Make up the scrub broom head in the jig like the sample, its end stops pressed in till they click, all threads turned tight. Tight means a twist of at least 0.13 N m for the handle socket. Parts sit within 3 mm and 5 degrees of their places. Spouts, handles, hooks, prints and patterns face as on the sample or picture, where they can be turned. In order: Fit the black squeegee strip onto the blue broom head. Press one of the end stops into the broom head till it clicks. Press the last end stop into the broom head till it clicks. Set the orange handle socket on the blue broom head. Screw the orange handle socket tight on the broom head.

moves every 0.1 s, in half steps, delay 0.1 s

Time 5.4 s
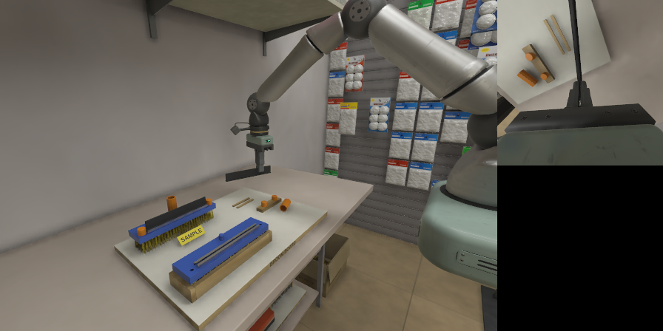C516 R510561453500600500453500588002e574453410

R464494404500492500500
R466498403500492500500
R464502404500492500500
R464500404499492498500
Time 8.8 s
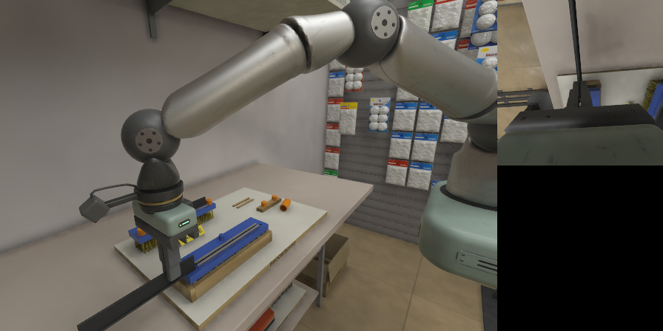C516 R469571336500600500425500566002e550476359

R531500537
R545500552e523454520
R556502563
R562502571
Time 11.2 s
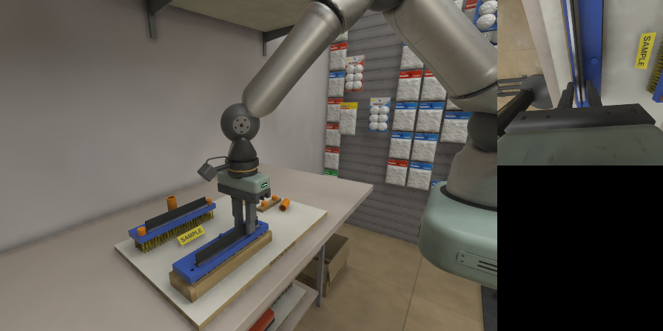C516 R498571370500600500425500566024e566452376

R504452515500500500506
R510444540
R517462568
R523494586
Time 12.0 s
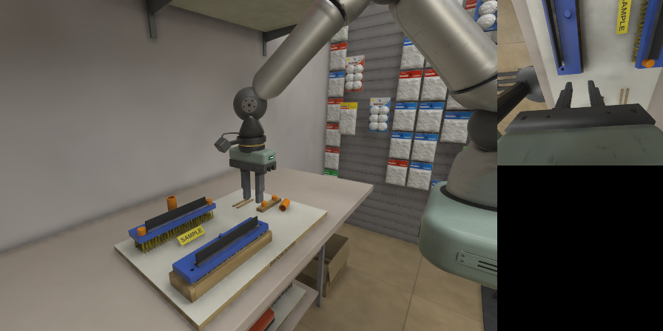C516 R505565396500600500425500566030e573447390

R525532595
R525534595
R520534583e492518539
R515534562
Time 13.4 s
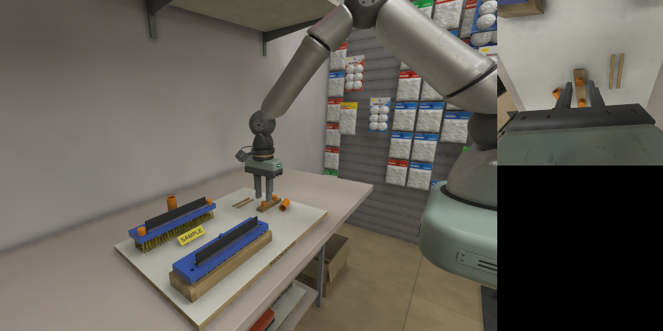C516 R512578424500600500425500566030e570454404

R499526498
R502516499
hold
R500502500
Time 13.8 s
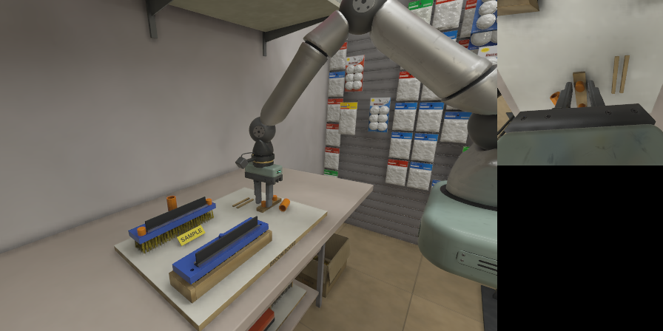C516 R512583424500600500425500566030e569456404

R498500501500500500470
hold
R500500500
hold
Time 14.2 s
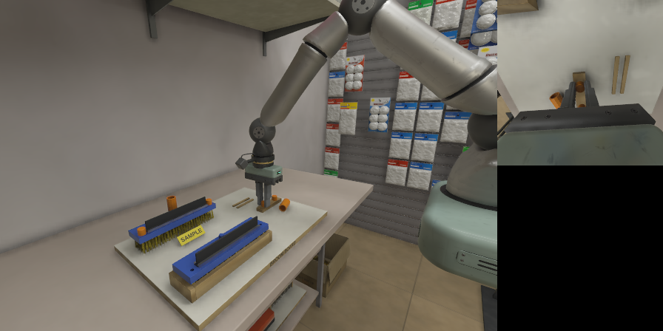C516 R512583424500600500425500566016e568456404

hold
hold
R500478500
R500456497
R499438478
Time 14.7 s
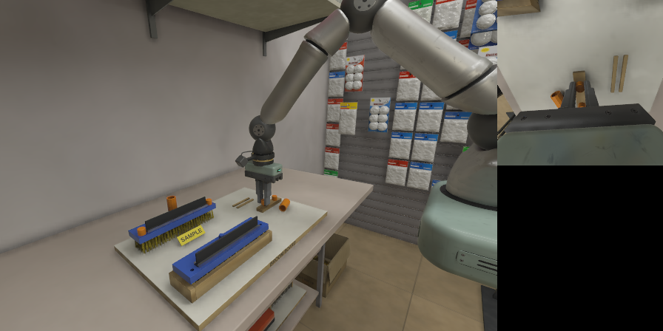C516 R512578424500600500425500566016e571453403

R494434456
R492446433
R491466416
R489482407
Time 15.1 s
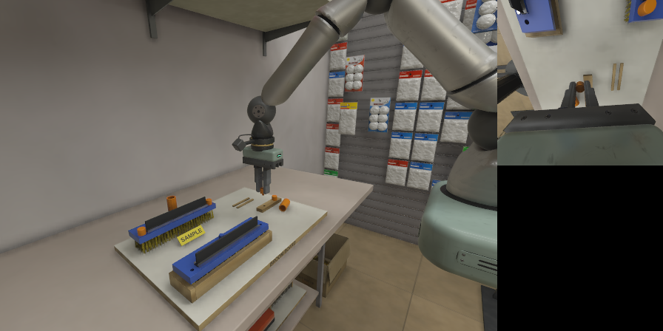C516 R511567410500600500425500566016e575446395

R490488405
R490490405
R489490407
R492494423
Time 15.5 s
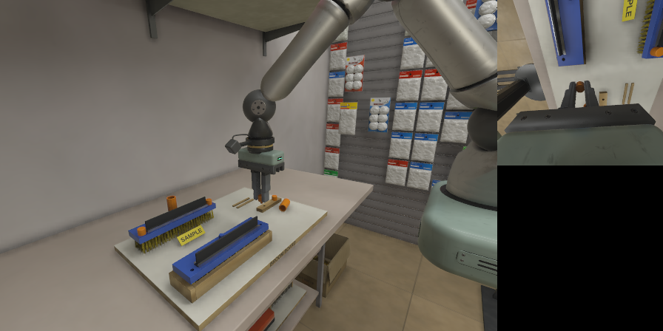C516 R509564389500600500425500566016e575444385

R495496444
R494496466
R497498482
R500500493
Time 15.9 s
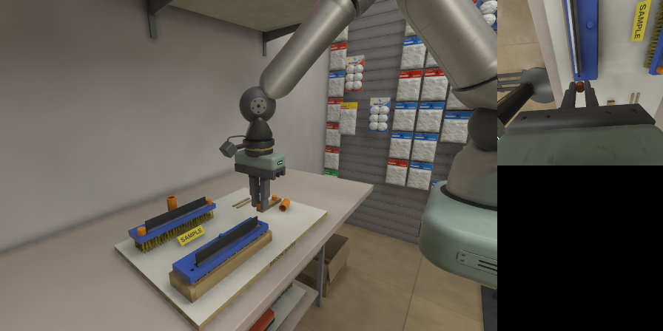C516 R508563381500600500425500566016e575444381

R500500497
hold
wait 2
R499528498
R499552498
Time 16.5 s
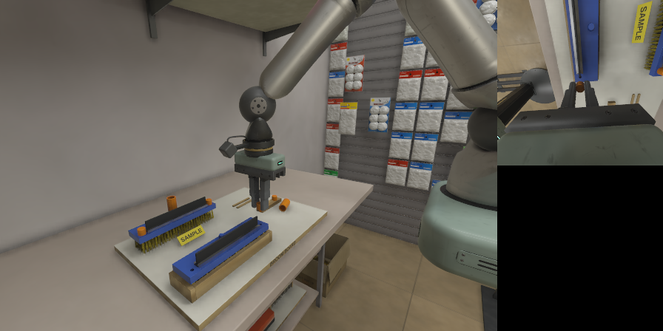C516 R507564380500600500425500566016e573445381

R500550500
R500528500
R500512500
R500504500
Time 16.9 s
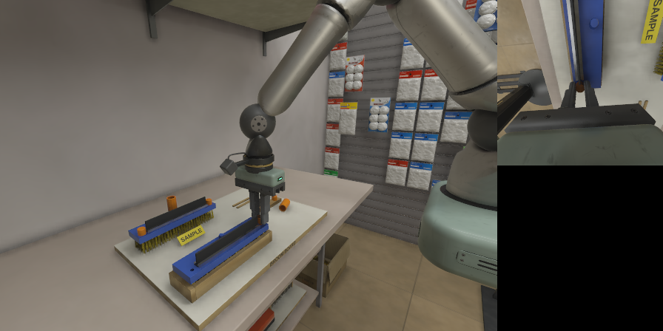C516 R507573380500600500425500566016e569448381

hold
hold
R500508500
R500514500
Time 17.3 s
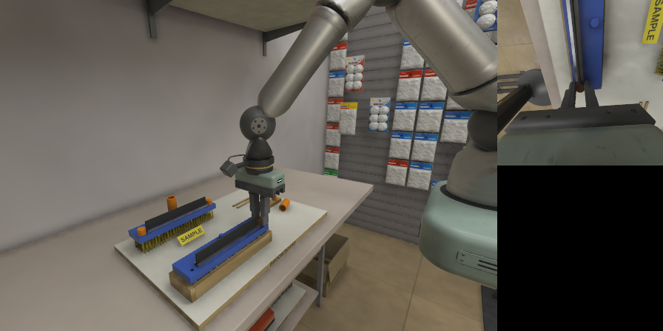C516 R507573380500600500425500566016e569448381

R500520500
R500530500
R500532500
R500528500
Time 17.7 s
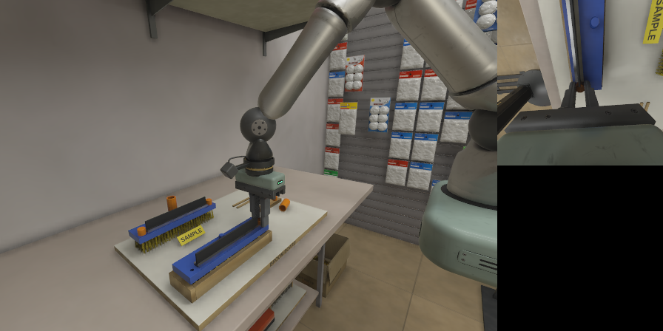C516 R507574380500600500425500566016e569449381

R500514500
R500498500e503498490
R500494500e504496489
R500492500e502496496
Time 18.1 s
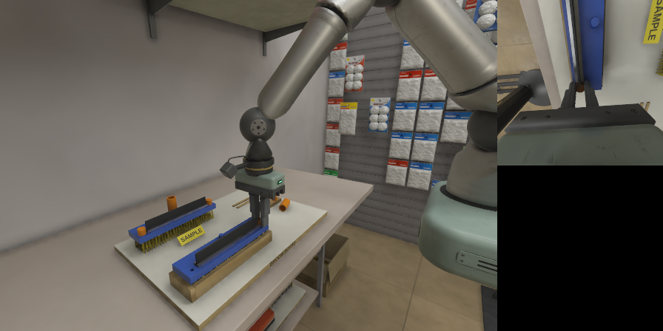C516 R507574380500600500425500566016e569449380

Re501496502
hold
hold
R500504500
R500508500500500500514
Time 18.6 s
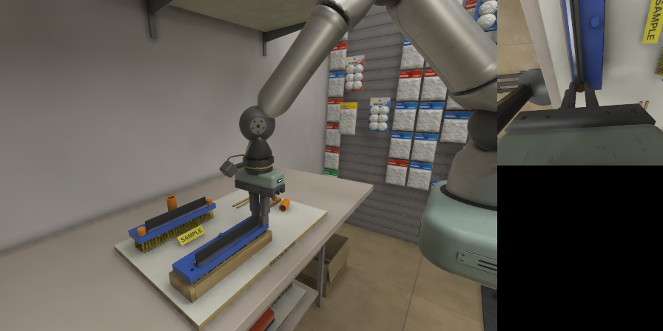C516 R507573380500600500425500566016e569449380

hold
hold
hold
R500498500
R500482500
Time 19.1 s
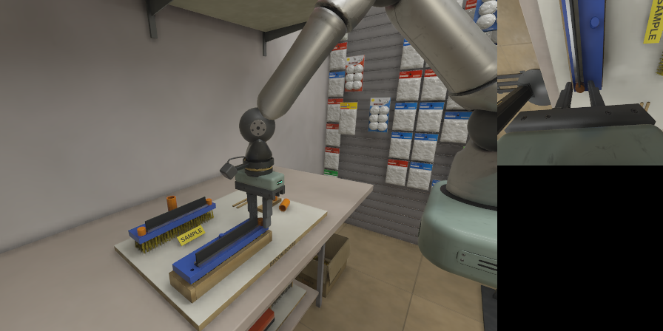C516 R507574380500600500425500566030e569449380

R501466504
R509464531
R516470563
R523488586
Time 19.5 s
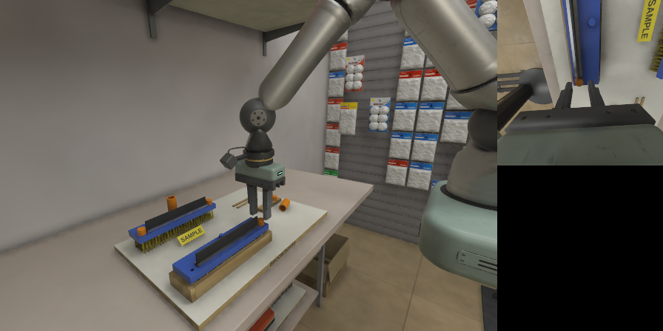C516 R509568385500600500425500566030e574445383

R525506592
R525516592
R526516593
R525516595
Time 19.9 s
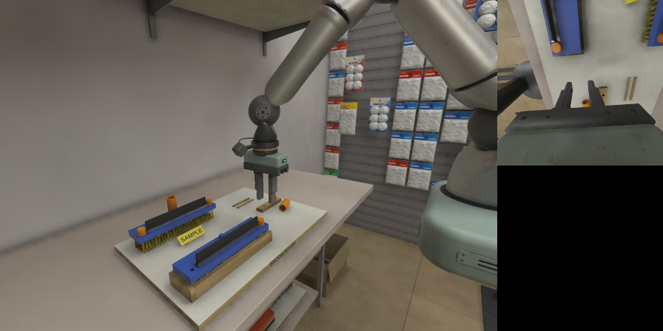C516 R514569405500600500425500566030e576445394

R525518595
R525520592
R524522587
R519522571
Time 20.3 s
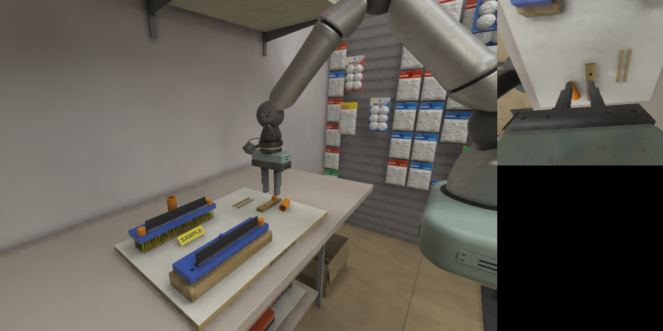C516 R519573425500600500425500566030e577448405

R513524550
R506518528
R503514510
hold
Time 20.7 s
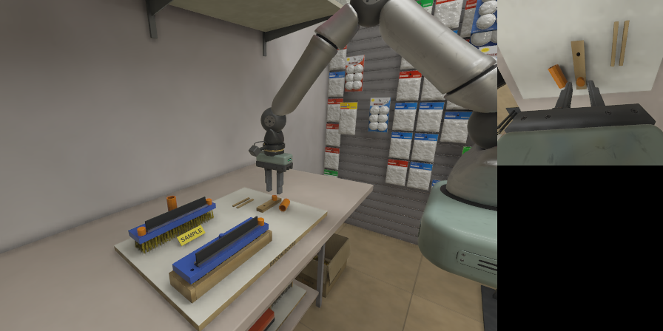C516 R522577435500600500425500566030e576451409

R500502500
hold
hold
hold
R500514500
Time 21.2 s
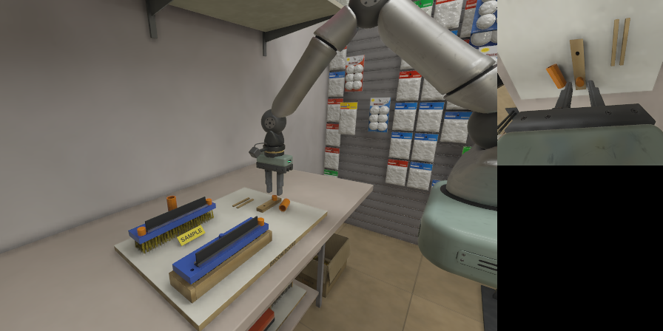C516 R522578435500600500425500566030e576451409

R499528498
R499526498
R500516500
R500508500
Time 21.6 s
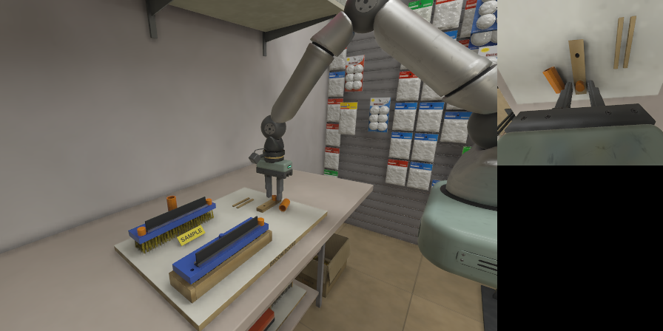C516 R522582434500600500425500566030e574454410

hold
R500500500
R500500500500500500470
hold
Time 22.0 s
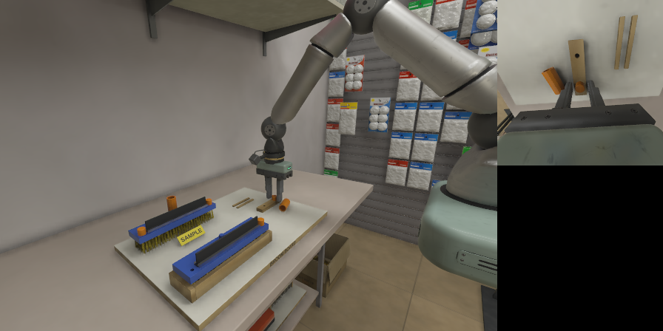C516 R522583434500600500425500566021e574454411

R500500500
hold
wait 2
R500478500
R496456495
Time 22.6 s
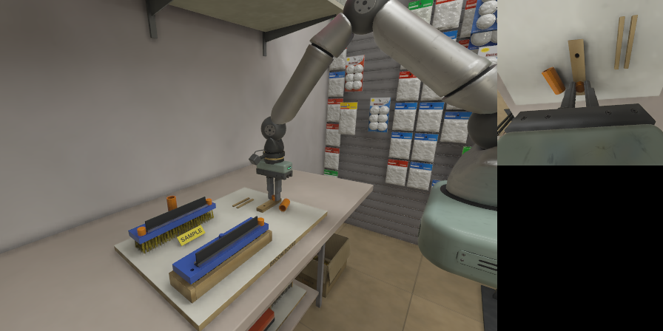C516 R522581435500600500425500566016e574453410

R484448469
R469452440e503476452
R459462420500500500500
R455474411
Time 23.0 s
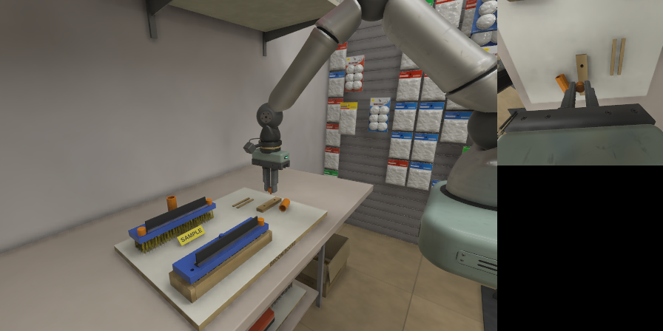C516 R517572426500600500425500566016e576449404

R453482410
R452484408
R453484410
R453484410
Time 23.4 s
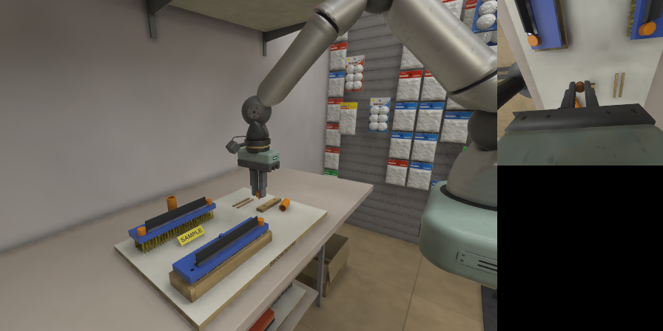C516 R506567403500600500425500566016e572448392

R453484410
R453484410
R453484410
R453484410
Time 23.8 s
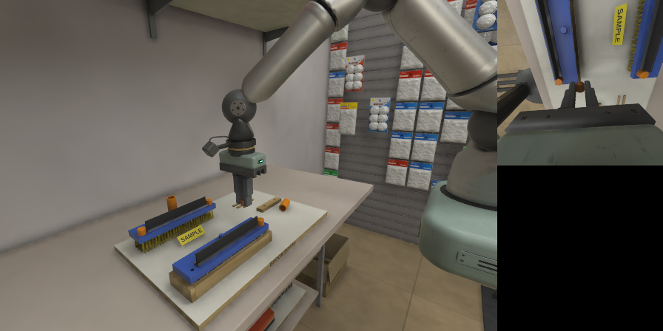C516 R495563383500600500425500566016e568450382

R453484410
R453484410
R453484410e477524450
R453484410
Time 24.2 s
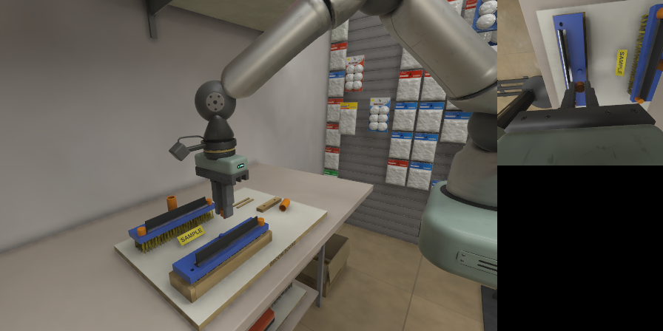C516 R485560363500600500425500566016e562455372

R452490408
R454498414
R466514433
R477526457
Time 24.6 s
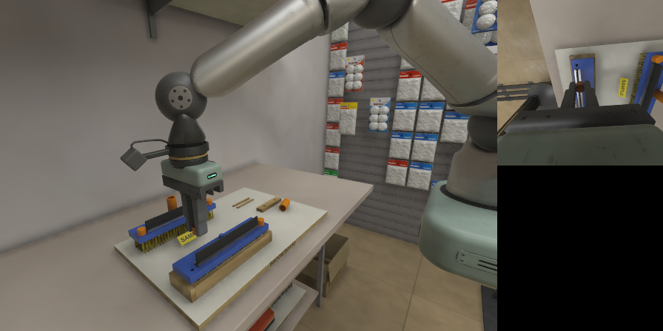C516 R476560345501600500425500566016e556464363

R487524480
R495516494
hold
R501502502
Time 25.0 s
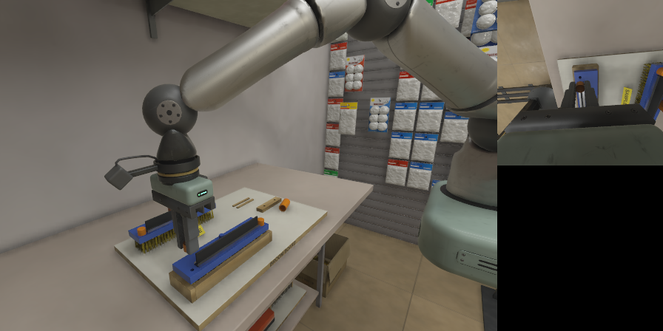C516 R474563342500600500425500566016e554467362

R501500502
hold
hold
R501528502
R501554502
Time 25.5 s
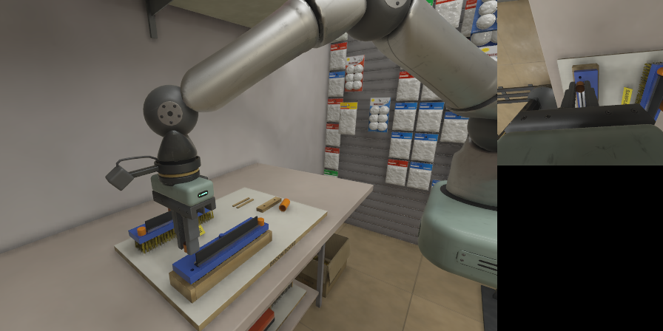C516 R474564343500600500425500566016e554468362

R501550502
R501528502
R500512500
hold
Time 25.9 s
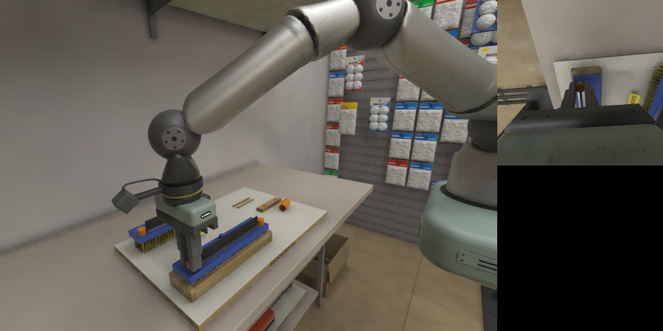C516 R475572343500600500425500566016e552471361

hold
hold
R501506502
R501514502
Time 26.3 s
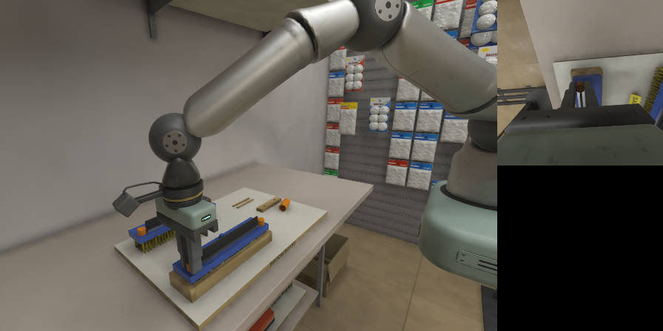C516 R475573343500600500425500566016e552471361

R501522502
R501530502
R501532502
R501528502
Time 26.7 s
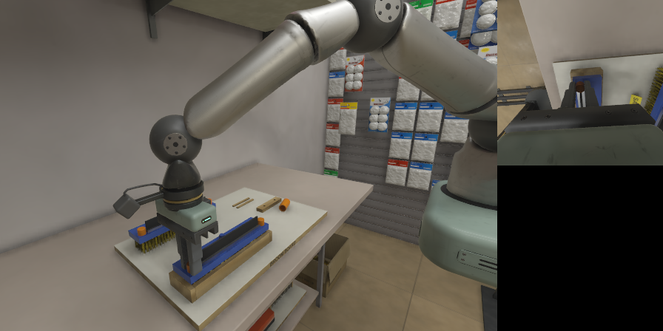C516 R475574343500600500425500566016e551472361

R501514502
R501498502
R501494502
R501492502
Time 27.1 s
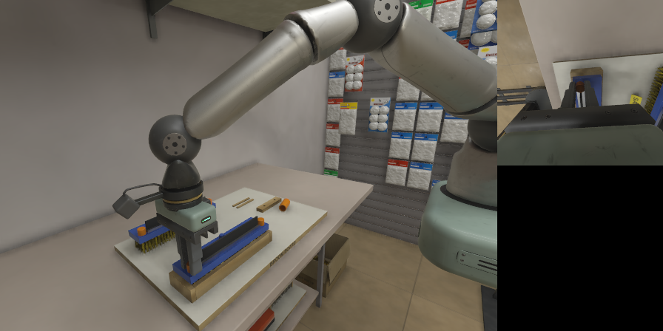C516 R475574343500600500425500566016e552472362

hold
hold
hold
R500504500
R500508500502500499514
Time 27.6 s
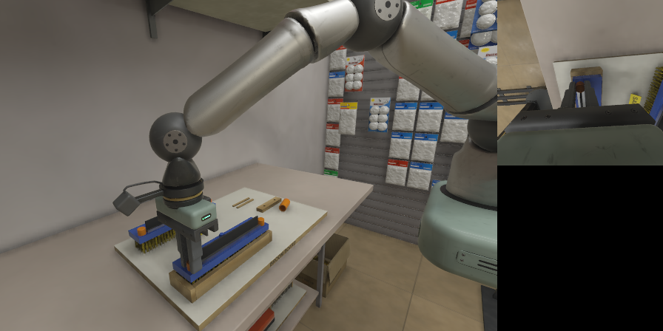C516 R475573343500600499425500566016e552471362

hold
hold
R500500500
R500498500
R500482500
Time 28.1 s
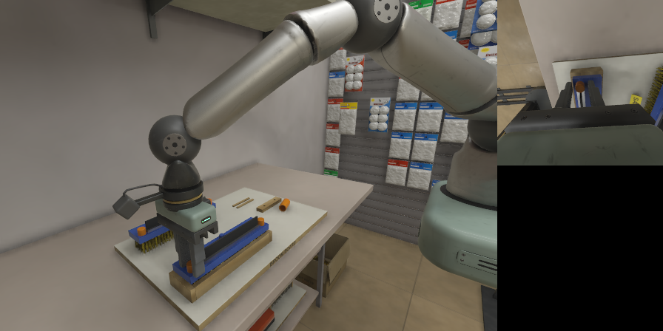C516 R475574343500600500425500566030e552472361

R502464503500500500508
R515444523505498496500
R531434547511494491500
R549452571517492487500
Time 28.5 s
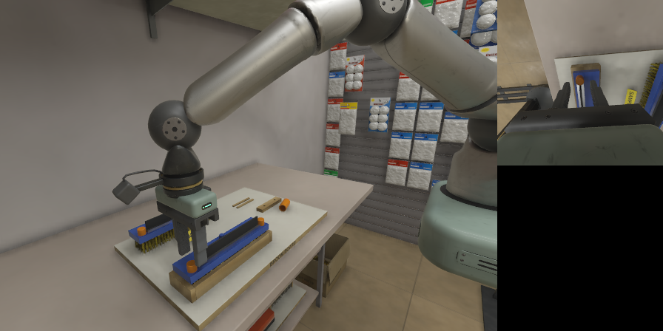C516 R476567345501600502424500565038e554467362

R560482588521490484500
R566500596521490481500
R567506597524490482500
R566506596524490482500
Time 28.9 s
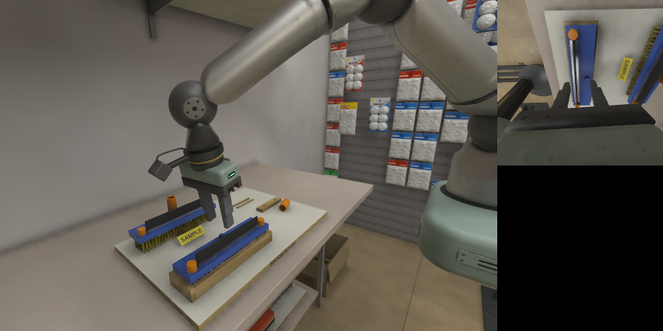C516 R488561363512598516420500560038e560459366

R565506594525490483500e514484499
R564506597525490483500e514486495
R563506595525488483500
R563506595526488485500
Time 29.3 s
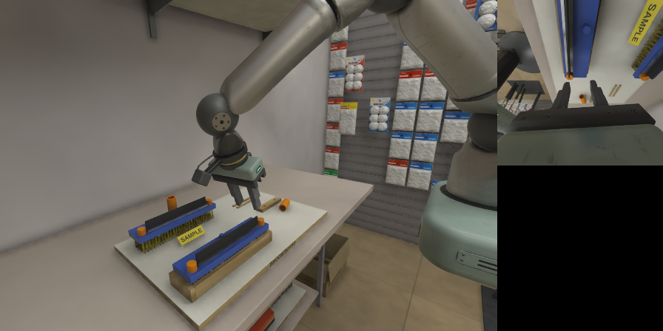C516 R505562387523590537415500553038e564454367

R563506595526490485500
R562504594526490485500
R562508594526490488500
R558522589524490489500
